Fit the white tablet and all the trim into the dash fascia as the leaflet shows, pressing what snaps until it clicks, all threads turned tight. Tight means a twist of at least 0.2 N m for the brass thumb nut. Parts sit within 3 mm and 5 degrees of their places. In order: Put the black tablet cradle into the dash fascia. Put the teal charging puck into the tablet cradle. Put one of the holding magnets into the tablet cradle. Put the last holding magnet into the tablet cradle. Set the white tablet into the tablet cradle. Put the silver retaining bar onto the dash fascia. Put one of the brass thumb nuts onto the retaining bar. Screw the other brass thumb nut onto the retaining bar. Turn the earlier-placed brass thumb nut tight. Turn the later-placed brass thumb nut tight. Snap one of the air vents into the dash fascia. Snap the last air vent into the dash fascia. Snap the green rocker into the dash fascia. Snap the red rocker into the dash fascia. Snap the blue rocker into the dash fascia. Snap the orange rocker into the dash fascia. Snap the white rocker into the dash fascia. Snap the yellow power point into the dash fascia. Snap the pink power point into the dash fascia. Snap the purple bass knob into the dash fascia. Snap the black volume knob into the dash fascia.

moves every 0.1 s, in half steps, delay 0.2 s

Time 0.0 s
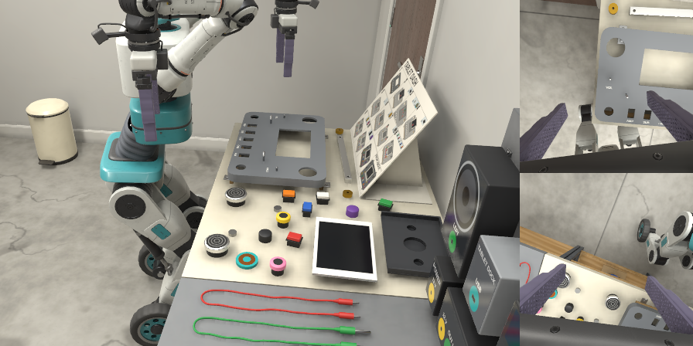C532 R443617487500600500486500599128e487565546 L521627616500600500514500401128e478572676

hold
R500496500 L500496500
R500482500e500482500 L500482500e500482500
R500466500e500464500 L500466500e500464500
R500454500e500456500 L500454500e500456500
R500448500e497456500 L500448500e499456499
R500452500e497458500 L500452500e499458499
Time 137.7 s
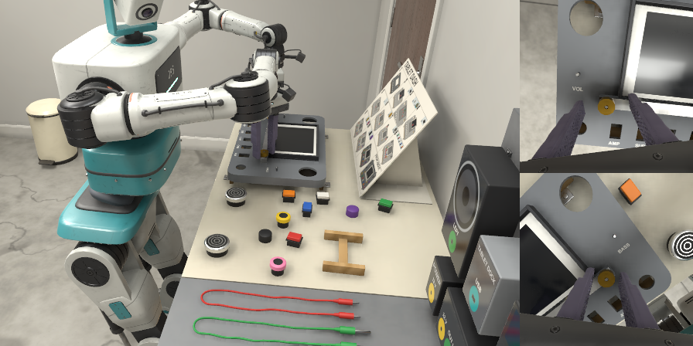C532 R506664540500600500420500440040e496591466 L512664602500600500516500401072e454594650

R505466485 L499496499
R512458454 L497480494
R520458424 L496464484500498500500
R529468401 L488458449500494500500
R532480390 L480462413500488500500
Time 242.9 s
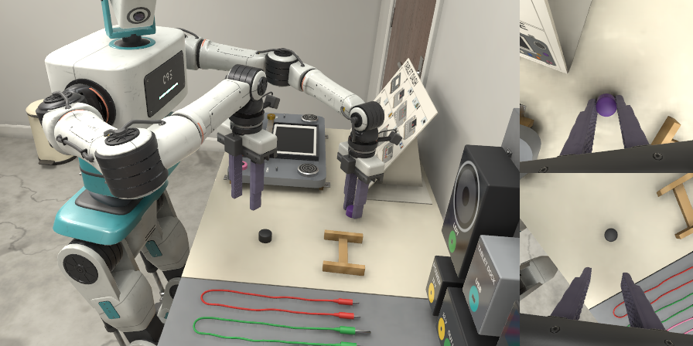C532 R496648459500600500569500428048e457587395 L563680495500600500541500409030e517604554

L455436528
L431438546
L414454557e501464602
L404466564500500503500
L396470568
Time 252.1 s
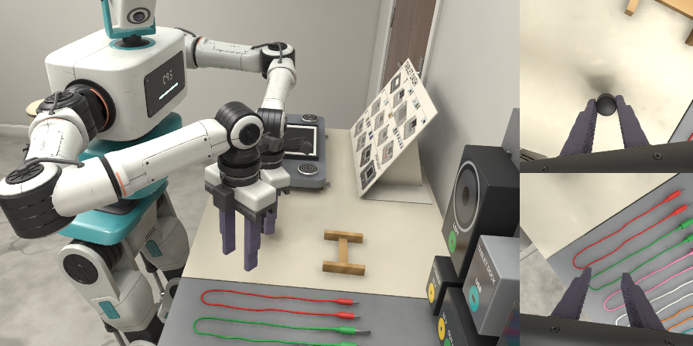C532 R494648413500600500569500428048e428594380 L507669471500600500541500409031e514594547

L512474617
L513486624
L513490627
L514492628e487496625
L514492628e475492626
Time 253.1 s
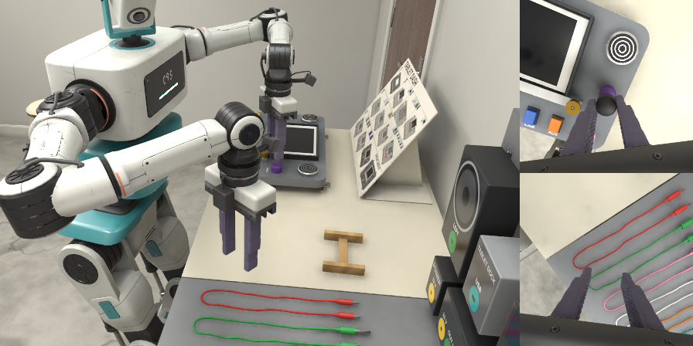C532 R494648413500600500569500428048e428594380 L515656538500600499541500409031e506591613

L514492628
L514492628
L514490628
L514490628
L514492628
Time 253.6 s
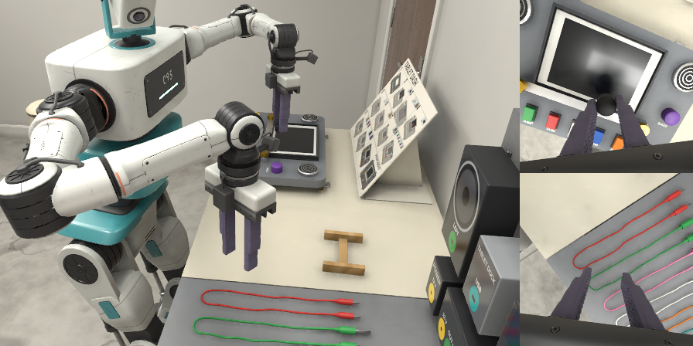C532 R494648413500600500569500428048e428594380 L518653569500600499541500409031e482596638

L514494628
L513498624
L512510614
L510532585
L506550551
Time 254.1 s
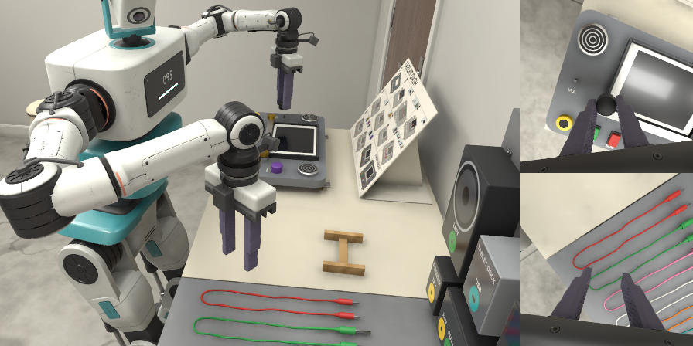C532 R494648413500600500569500428048e428594380 L522652604499600499541500409031e461600647

L503546524
L501528507
L500512500
L500504500
hold
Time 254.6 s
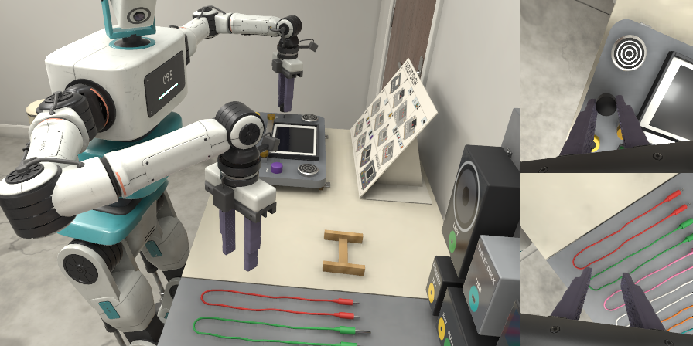C532 R494648413500600500569500428048e428594380 L523661613499600500541501409031e457600648

hold
L500510500
L500520500
L500520500499500499500
Re501500499 L500514500e497508500
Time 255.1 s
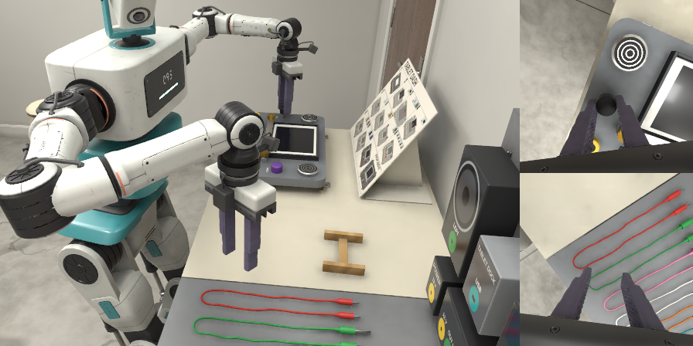C532 R494648413500600500569500428048e428594380 L523664614499600500541500409031e457600648

Re501492501 L500508500
hold
hold
hold
L500508500
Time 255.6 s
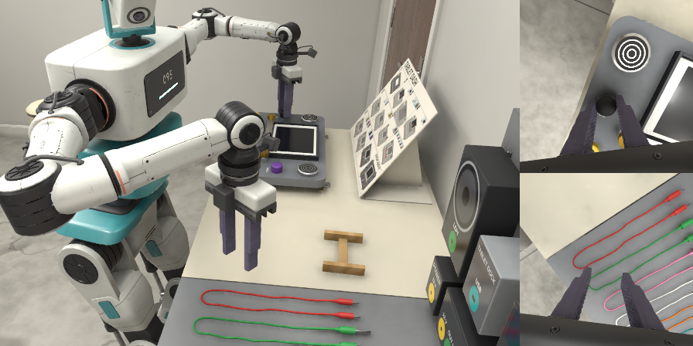C532 R494648413500600500569500428048e428593380 L523666614500600500541500409031e456601648

L500514500
L500518500
L500520500
L500528500
L500534500
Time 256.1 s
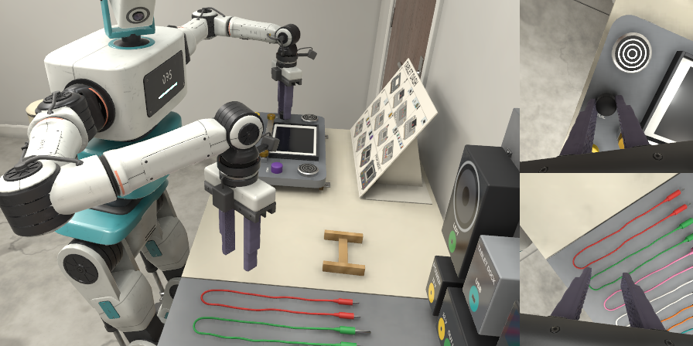C532 R494648413500600500569500428048e428593380 L523667614501600500541500409031e456601648

hold
hold
L499522501
L500514500
L500504500
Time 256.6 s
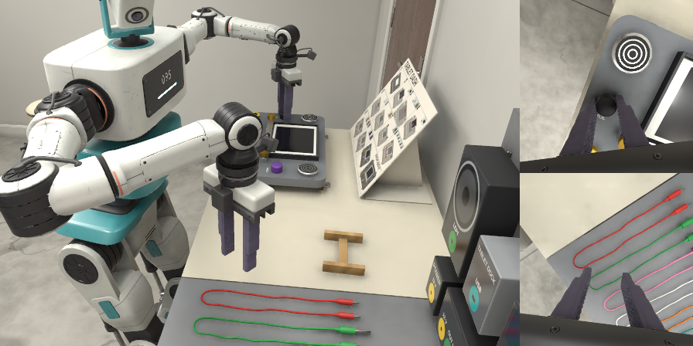C532 R494648412500600500569500428048e428593380 L523668614501600500541500409031e456601648

L500496500
L500494500
hold
hold
L500500500
hold
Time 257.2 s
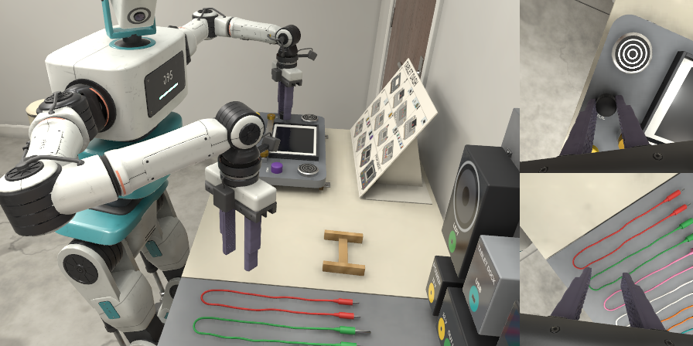C532 R494647413500600500569500428048e428593380 L523668614500600500541500409031e456601648

hold
hold
L500500500500500500514
hold
hold
hold
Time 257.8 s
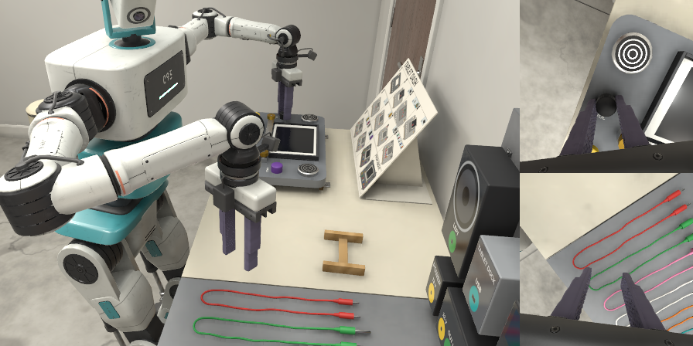C532 R494648413500600500569500428048e428593380 L523668614500600500541500409043e456601648

L499492499
L497472494
L495452480
L489438453
L485430427
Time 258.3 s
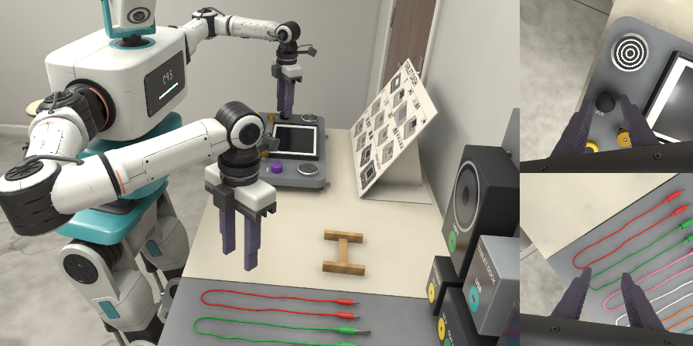C532 R494648413500600500569500428048e428593380 L523662612500600500541500409045e457601648

L479434408
L476440397
L475442393
L475442393
L476444394e580460454
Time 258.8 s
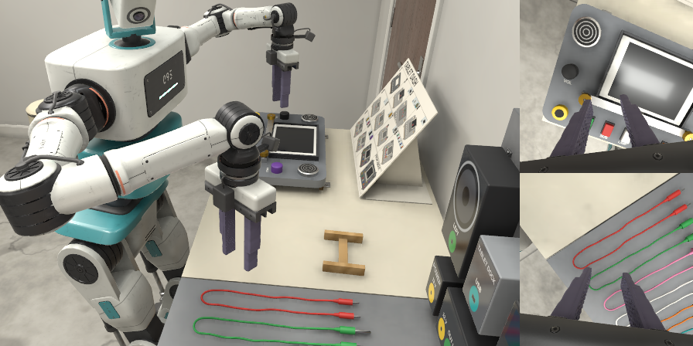C532 R494648413500600500569500428048e428593380 L516642584501600501541500409045e472597643

L477450404
L482460421
L487474441497500503500
L492490464
L497500481
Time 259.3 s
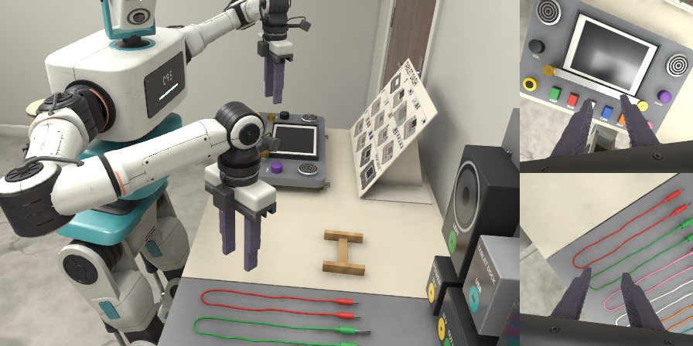C532 R494648413500600500569500428048e428593380 L511631563500600501541501409045e490587631

hold
hold
hold
hold
hold
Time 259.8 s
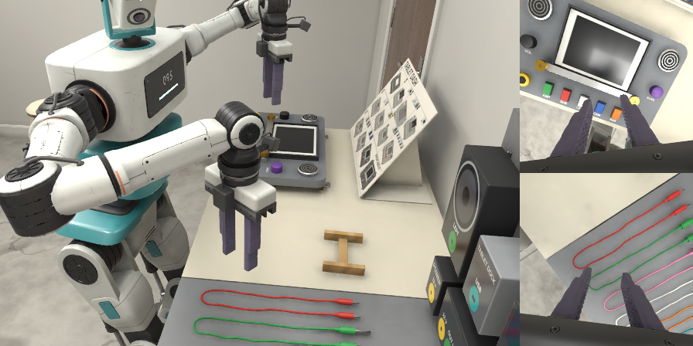C532 R494648413500600500569500428048e428593380 L511631561499600500541500409045e491587630

hold
hold
hold
hold
hold
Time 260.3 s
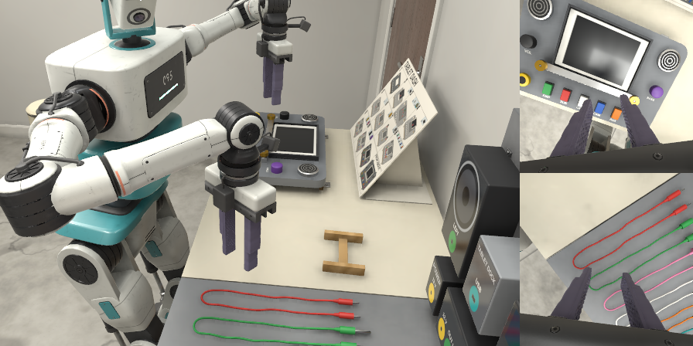C532 R494648413500600500569500428048e428593380 L511631561499600500541500409045e491587630

hold
hold
hold
hold
hold
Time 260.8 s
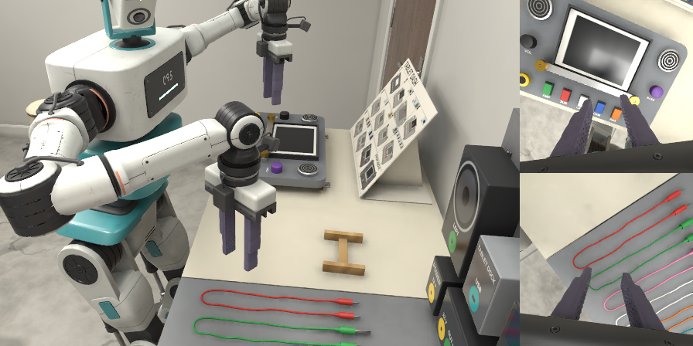C532 R494648413500600500569500428048e428593380 L511631561499600500541500409045e491587630

done
